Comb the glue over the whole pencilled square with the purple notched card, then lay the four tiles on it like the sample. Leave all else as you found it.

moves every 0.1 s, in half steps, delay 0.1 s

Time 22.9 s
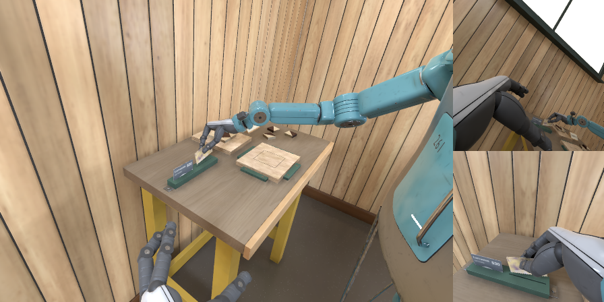C529 R489600430452576457425489565000t515539624i521550625m503550625e603558430 L500568302530512595589532467096t515512623i521394624m504394625e562551211

R504510496
R508506496
R510504494
R510504494
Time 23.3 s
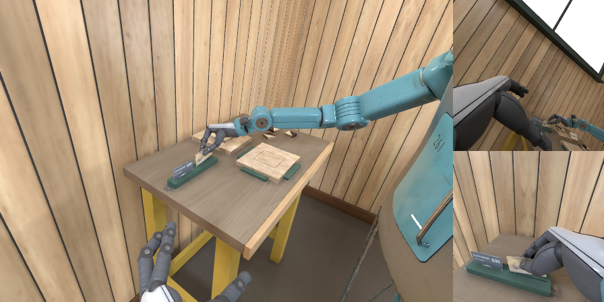C529 R490602430450575456425488565000t515539624i521550625m503550625e604559430 L500568302530512595589532467096t515512623i521394624m504394625e562551211

R510504492
R508504494
R500504498
R492504502t502515494m501492496
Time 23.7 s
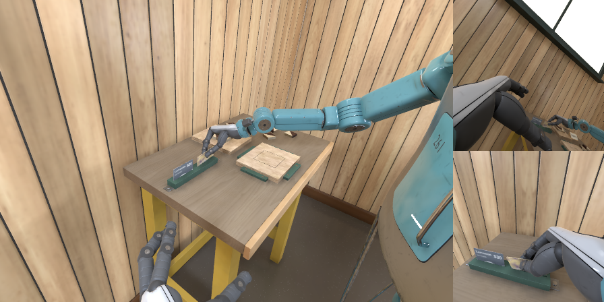C529 R491602428450575457425488565000t515539624i521549625m503551625e606560430 L500568302530512595589532467096t515512623i521394624m504394625e562551211

R488504504
R488502506
R494506506492500506500
R502510506482500513500e500488514
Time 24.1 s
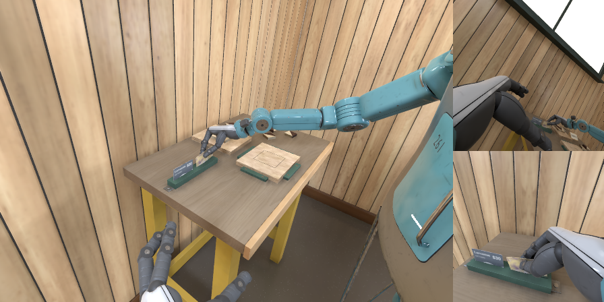C529 R489603429450575456425489565000t515539624i521549625m504550625e603559429 L500568302530512595589532467096t515512623i521394624m504394625e562551211

R504512508480500515500e503484518
R504508506482500513500e498484514
R504510506486500510500e496488508
R500506506e498496500
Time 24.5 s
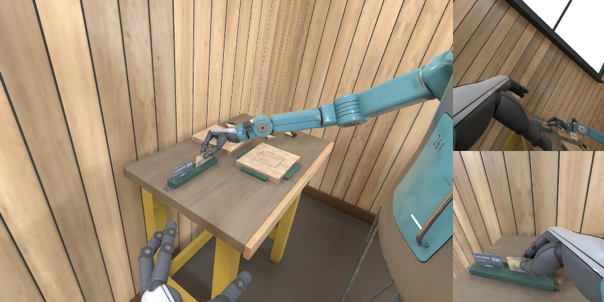C529 R490605430444563447426490566000t515539624i521549625m504550625e603556432 L500568302530512595589532467096t515512623i521394624m504394625e562551211

R500508504
R500506500
R502506500
R500504500
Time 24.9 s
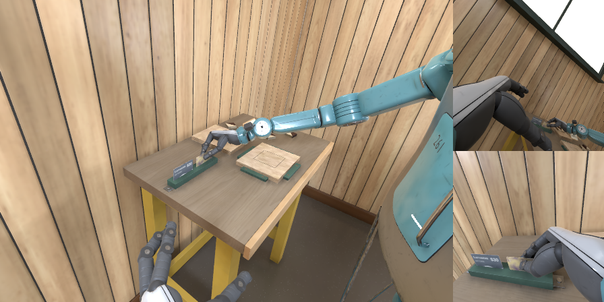C529 R490606431443561446426490567000t515539624i521549625m504549625e603557431 L500568302530512595589532467096t515512623i521394624m504394625e562551211

hold
hold
hold
hold
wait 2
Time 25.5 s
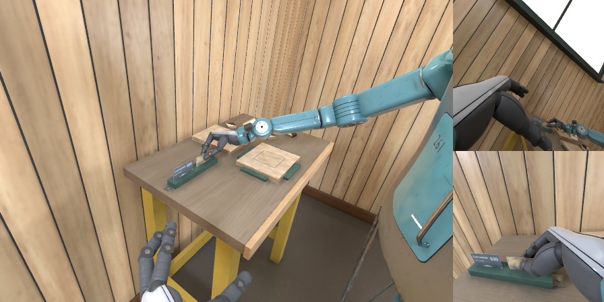C529 R490607431443561446426490567000t515539624i521549625m504549625e603557431 L500568302530512595589532467096t515512623i521394624m504394625e562551211

R500500500t501510496i499493497m501496498
Rt500502499i500498499m500499499
R500498500t500499500i500501500m500501500
Rt500499500i500502500m500502500
Rt500498500i500502500m500502500
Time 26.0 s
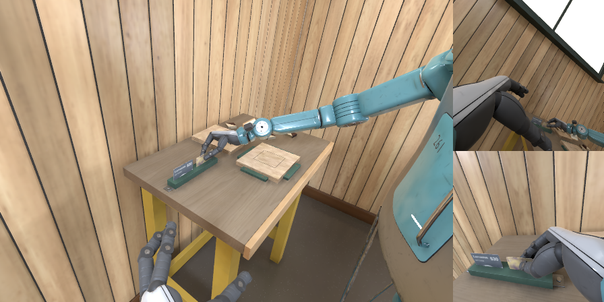C529 R490607431443561446426490567000t515537624i521551625m504551625e603557431 L500568302530512595589532467096t515512623i521394624m504394625e562551211

R500496500t500498500i500502500m500503500
R508484508t500493500i500509500m500509500
R516472515t500488500i500516501m500513500
R523466521t500484500i500519500m500514500
